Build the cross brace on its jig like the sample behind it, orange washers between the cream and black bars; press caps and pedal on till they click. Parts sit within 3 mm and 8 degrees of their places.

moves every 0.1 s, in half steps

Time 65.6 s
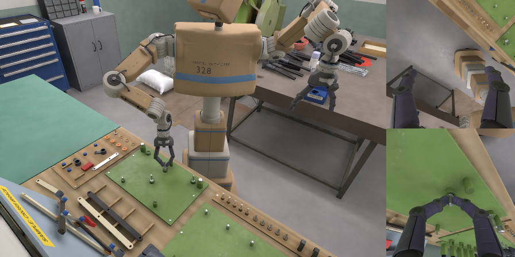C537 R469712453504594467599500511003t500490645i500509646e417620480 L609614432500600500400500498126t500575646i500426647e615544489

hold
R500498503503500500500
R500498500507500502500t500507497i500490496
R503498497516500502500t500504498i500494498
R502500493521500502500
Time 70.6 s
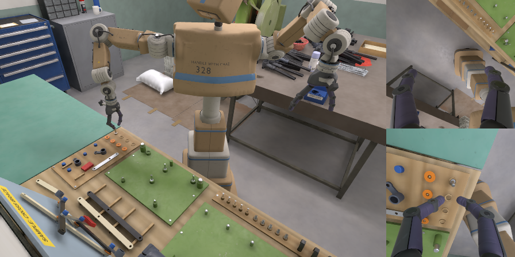C537 R394705519500600500543500590022t500480646i500519647e389593554 L609614432500600500400500498126t500575646i500426647e614544489

R481524521500490500500
R494514508
R501504504
hold
hold
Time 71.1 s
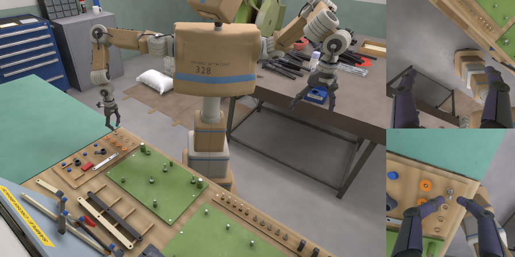C537 R392709521500600500539500592022t500480646i500519647e388593553 L609614432500600500400500498126t500575646i500426647e614544489

hold
hold
R500508500
R500518500499500501500
R501522501
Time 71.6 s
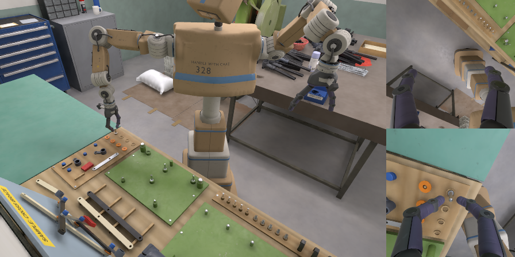C537 R391712521500600499539501592022t500480646i500519647e388594552 L608614432500600500400500498126t500575646i500426647e614544489

R501520501
R501514501
R503508503
hold
R501498501
R501498501
hold
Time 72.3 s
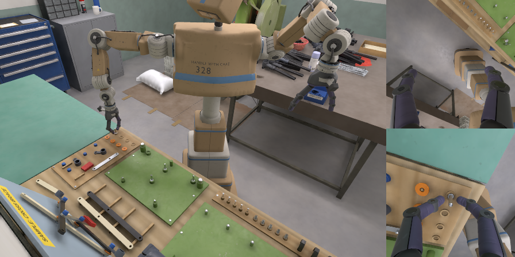C537 R391716521500600499539501592022t500480646i500519647e387596548 L609614432500600500400500498126t500575646i500426647e614544489

Rt500504501i500494500
hold
Rt500505500i500494500
Rt500506500i500494500
Rt500506500i500494500
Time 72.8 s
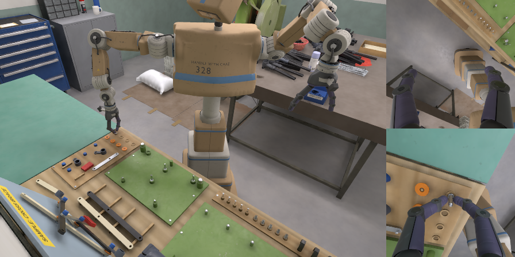C537 R391716521500600499539501592007t500488646i500512647e387596548 L609614432500600500400500498126t500575646i500426647e614544489

Rt500506500i500494500
Rt500502499i500497499
Rt500505497i500491496
Rt500509495i500485492
Rt500511495i500483492
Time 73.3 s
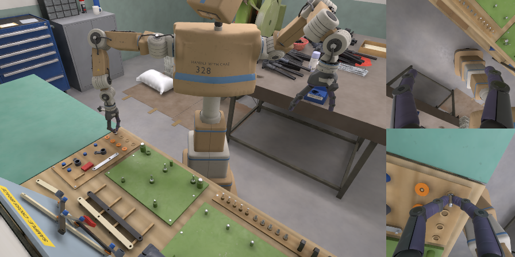C537 R391716521500600499539501592003t500490646i500509647e387596548 L608614432500600500400500498126t500575646i500426647e614544489

R501494501i500484492
R501486501t500511495
R504474501
R510454496
R520436486500500497500
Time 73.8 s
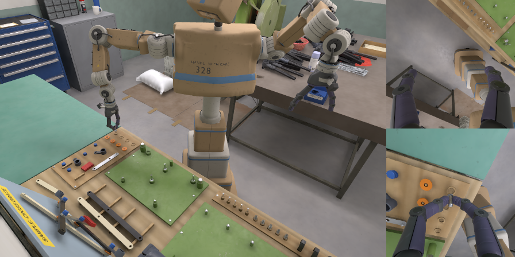C537 R393708520500600499539501592003t500490646i500509646e388594552 L608614432500600500400500498126t500575646i500426647e614544489

R543436470499500493500
R565444452495500489500
R579466441495500486500
R586484434495500486500
R588494432495500486500
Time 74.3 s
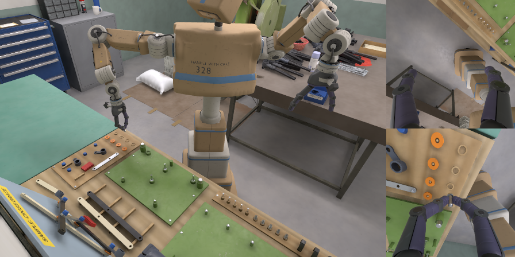C537 R411699505510599495539501592003t500490646i500509646e387593549 L609614432500600500400500498126t500575646i500426647e614544489

R588496432493500484500
R590498432492500483500
R589498434493500484500
R589502434493500484500
R583512437493500484500
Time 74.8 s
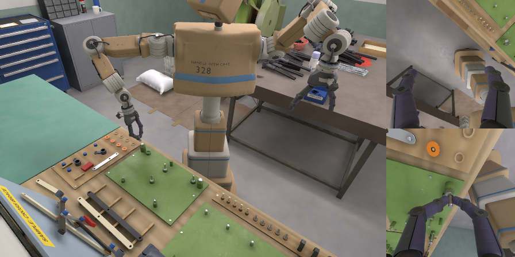C537 R435700486525596489539500592003t500490646i500509646e386600529 L609614432500600500400500498126t500575646i500426647e614544489

R566530450495500489500
R543544470496500493500
R523540486
R509526497
R501512501
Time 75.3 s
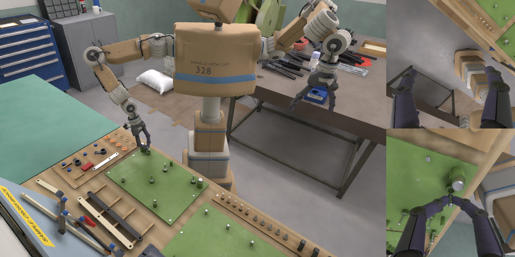C537 R443709480529595488539500592003t500490646i500509646e389608516 L608614432500600500400500498126t500575646i500426647e614544489

hold
hold
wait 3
R504496501
hold
hold
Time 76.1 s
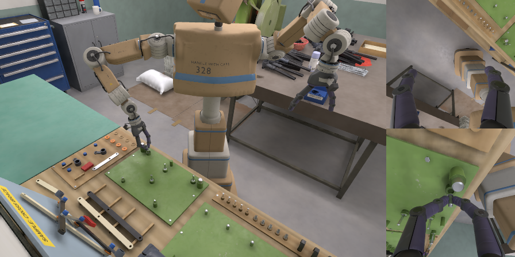C537 R444710480529595487539500592003t500490646i500509646e389608516 L609614432500600500400500498126t500575646i500426647e614544489

hold
R500504503500500497500
R500510503500500494500
R500510503501498496500e502498490
R500506503
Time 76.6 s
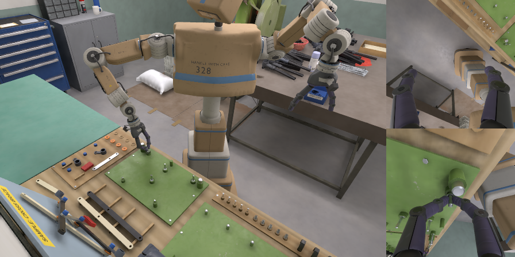C537 R443712480532594488539499592003t500490646i500509646e390608516 L608614432500600500400500498126t500575646i500426647e614544489

R500502503500500500500
R497500506
R496496504
R496496504
R499498501501500504500
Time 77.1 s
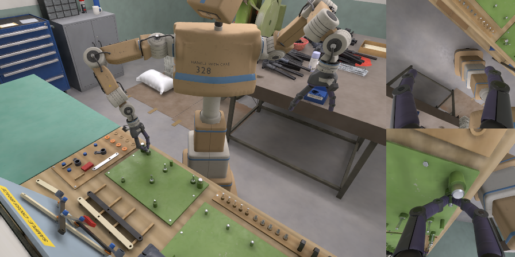C537 R442712481532594488539499592003t500490646i500509646e389608516 L609614432500600500400500498126t500575646i500426647e614544489

R503500500503500509500
R508498500505500514500
R510498499510500519500
R511498497511500523500
R511498497511500526500
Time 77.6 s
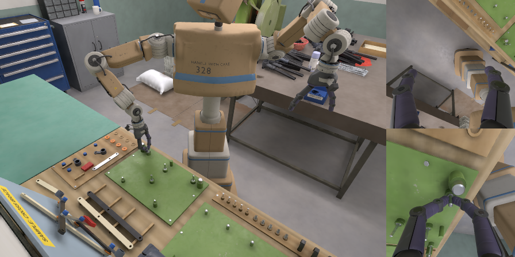C537 R444713480517598495539498592003t500490646i500509646e393610507 L609614432500600500400500498126t500575646i500426647e614544489

R513498499512500527500
R511498497511500526500
R507498499505500517500
hold
hold
